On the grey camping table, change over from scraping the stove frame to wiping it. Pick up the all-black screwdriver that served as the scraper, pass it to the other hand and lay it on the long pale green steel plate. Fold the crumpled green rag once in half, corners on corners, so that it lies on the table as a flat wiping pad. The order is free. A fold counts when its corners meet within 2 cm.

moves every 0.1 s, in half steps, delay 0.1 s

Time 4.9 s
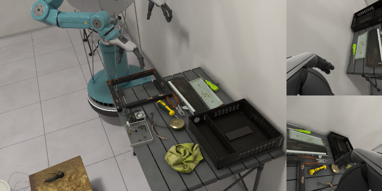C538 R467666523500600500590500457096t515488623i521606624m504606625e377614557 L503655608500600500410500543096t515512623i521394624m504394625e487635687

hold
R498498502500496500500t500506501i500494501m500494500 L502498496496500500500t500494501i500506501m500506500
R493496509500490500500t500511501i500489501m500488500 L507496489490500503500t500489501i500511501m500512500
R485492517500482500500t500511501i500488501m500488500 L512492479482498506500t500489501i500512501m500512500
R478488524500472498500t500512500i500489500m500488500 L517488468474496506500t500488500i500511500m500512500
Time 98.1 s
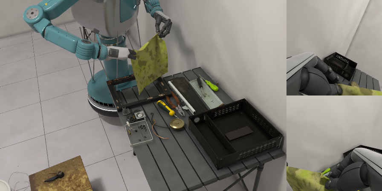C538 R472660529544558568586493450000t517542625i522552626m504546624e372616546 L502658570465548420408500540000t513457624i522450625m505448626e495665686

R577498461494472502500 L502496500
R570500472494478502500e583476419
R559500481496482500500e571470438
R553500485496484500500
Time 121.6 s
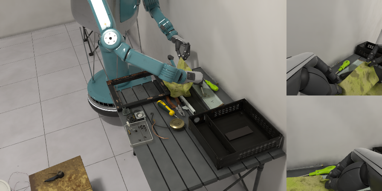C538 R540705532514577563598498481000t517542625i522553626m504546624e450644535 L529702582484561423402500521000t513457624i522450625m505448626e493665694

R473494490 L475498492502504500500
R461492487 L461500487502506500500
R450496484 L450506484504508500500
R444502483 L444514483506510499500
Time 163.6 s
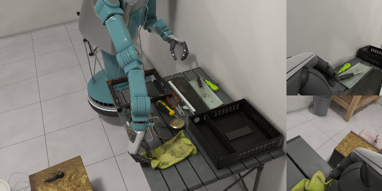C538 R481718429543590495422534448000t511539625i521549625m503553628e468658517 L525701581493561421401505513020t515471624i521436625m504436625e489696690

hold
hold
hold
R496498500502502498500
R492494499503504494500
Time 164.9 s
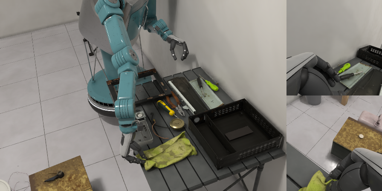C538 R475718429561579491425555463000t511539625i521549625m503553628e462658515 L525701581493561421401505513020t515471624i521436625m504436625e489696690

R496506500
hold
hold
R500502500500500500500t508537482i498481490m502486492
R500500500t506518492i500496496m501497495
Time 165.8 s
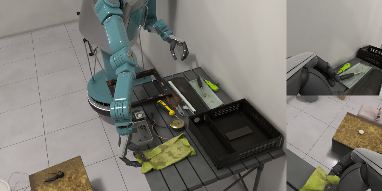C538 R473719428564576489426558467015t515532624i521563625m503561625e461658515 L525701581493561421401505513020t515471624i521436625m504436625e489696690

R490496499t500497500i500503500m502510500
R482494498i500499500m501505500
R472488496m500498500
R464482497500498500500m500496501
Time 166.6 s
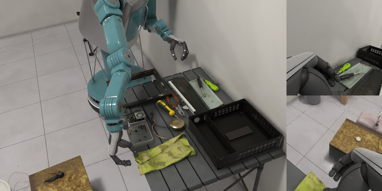C538 R465713428562578495427556460026t515526624i521567625m505568626e458658514 L525701581493561421401505513020t515471624i521436625m504436625e489696690

R507474509499466516500
R509474511499466516500
R511478513497466514500
R511482513495466512500
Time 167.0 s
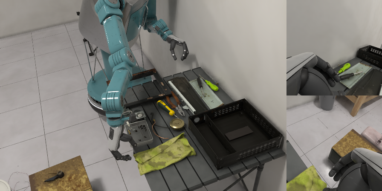C538 R466708431552585508433547442026t515526624i521567625m505568626e460658515 L525701581493561421401505513020t515471624i521436625m504436625e489696690

R511488513491466513500
R513492515489466513500
R515494515489466513500
R517496517489466511500
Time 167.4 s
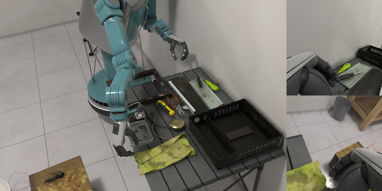C538 R468705434541590514446536424026t515526624i521567625m505568626e462662518 L525701581493561421401505513020t515471624i521436625m504436625e489696690

R517498517489466511500
R517498517487466511500
R515498517487466513500
R515498517489468513500
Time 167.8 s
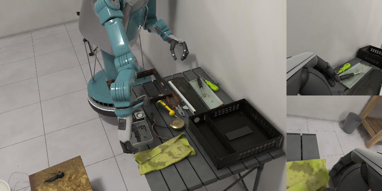C538 R471705438527595514466523409026t515526624i521567625m505568626e463670525 L525701581493561421401505513020t515471624i521436625m504436625e489696690

R517500517489468511500
R517500517489466511500
R517498517487466511500
R515498517487466511500
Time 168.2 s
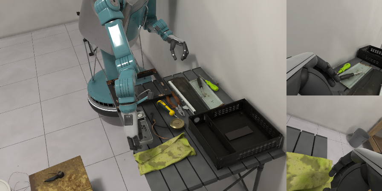C538 R474705441517598511485514402026t515526624i521567625m505568626e462674528 L525701581493561421401505513020t515471624i521436625m504436625e489696690

R518500519489466511500
R515498517489468513500
R515498517489468513500
R515500517489468511500
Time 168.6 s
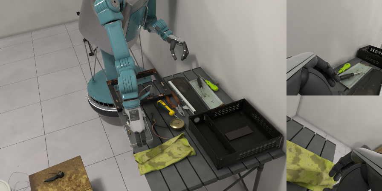C538 R477704445506600505508505400026t515526624i521567625m505568626e460678532 L525701581493561421401505513020t515471624i521436625m504436625e489696690

R511500513491474509500
R509500509494484504500
R504500506498492502500
hold
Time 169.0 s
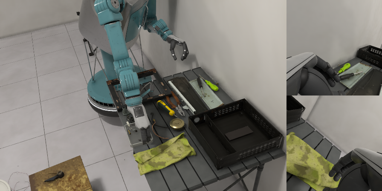C538 R479704447500600500524500403026t515526624i521567625m505568626e458681535 L525701581493561421401505513020t515471624i521436625m504436625e489696690

hold
hold
R499506494498498498500t500494500i500506500m500506499
R501512486t500488500i500512500m500512499
R502524476496496498500t500488500i500512500m500511500
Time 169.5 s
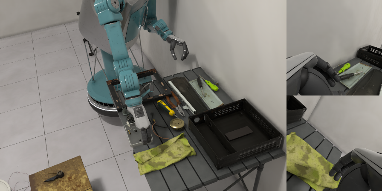C538 R479705446500600499526499403033t515523624i521571625m505571625e457681535 L525701581493561421401505513020t515471624i521436625m504436625e489696690

R503530468494492499500
R503534466494492499500t500497500
R503534466494492499500
R502534472496494498500
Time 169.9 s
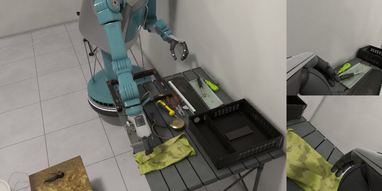C538 R480711440501600496530496405052t515513624i521580625m505580625e456680533 L525701581493561421401505513020t515471624i521436625m504436625e489696690

R502534482496496498500
R501532490
R500530498e504502504
R500522500e506502503
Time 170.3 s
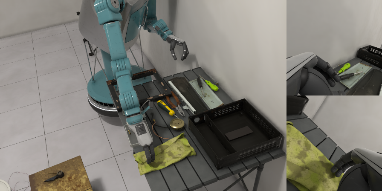C538 R480718436502600494533494406052t515513624i521580625m505580625e455678531 L525701581493561421401505513020t515471624i521436625m504436625e489696690

R502514500e504502502
R500508500
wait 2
R502506498t500495500i500505500m500506500
R502506496502498500500t500488500i500511500m500512500
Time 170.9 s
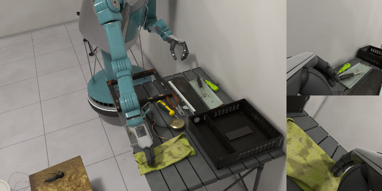C538 R480720436502600494532494406052t515513624i521580625m505580625e456679531 L525701581493561421401505513020t515471624i521436625m504436625e489696690

R501506494t500483500i500513500m500514500
R501506494502500502500t500483499
R504506496t500487499
R504504496
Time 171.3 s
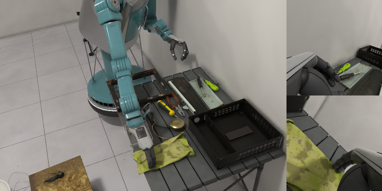C538 R481720435501600495533495406081t515498624i521593625m504594625e456677529 L525701581493561421401505513020t515471624i521436625m504436625e489696690

R502504496
R501504494500500500500t501506501i500497500m500498500
R501502494t501517502i500492501m500496500
R503502494500500500500t501526502i500487501m500493500
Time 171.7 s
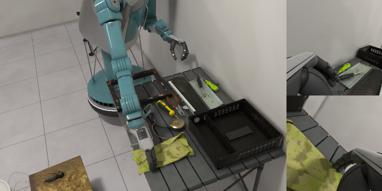C538 R481721433501600496533496406085t515493624i521592625m504594625e457675527 L525701581493561421401505513020t515471624i521436625m504436625e489696690

Rt500524501i500488500m500493500
Rt500512500i500494500
R500506500t500505499i500497499m500494500
Ri500497499m500493500
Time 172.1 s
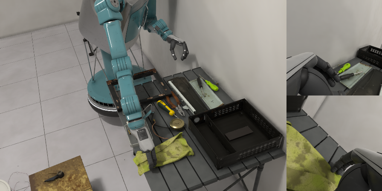C538 R482720433501600496533496406054t515515625i521580626m505587625e457674527 L525701581493561421401505513020t515471624i521436625m504436625e489696690

Ri500496499m500493499
Rt500503500i500497500m500494500
Ri500497500
hold
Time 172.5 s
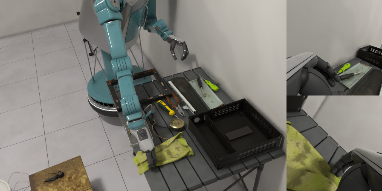C538 R482720432501600496533496406046t515516625i521576625m505578625e457674527 L525701581493561421401505513020t515471624i521436625m504436625e489696690

Ri500498500m500498500
hold
R500504502t500501499i501500500
R498500504t500498499i500504500m500503500
R498494504t500494500i500508500m499507500
R499486506t500492500i500509500m500508500
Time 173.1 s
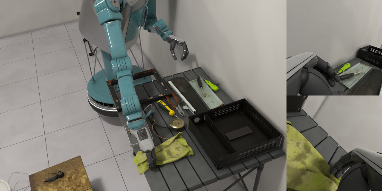C538 R481720433501600496533496406044t515517624i521575625m505577625e457675527 L525701581493561421401505513020t515471624i521436625m504436625e489696690

R499480506m500505500
R498478504
R500472504t500499500
R501462508
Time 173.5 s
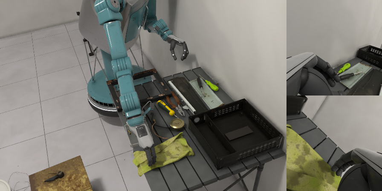C538 R481716434501600496533496406060t515509624i521584625m504584625e457676528 L525701581493561421401505513020t515471624i521436625m504436625e489696690

R510458519
R529468536502500500500
R548482550504500502500
R559490557504500502500
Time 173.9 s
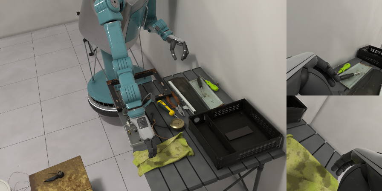C538 R484709438501600496533496406060t515509624i521584625m504584625e458677530 L525701581493561421401505513020t515471624i521436625m504436625e489696690

R564494563504500502500
R564494563504500502500
R557494555
R542496541502500500500e528508528
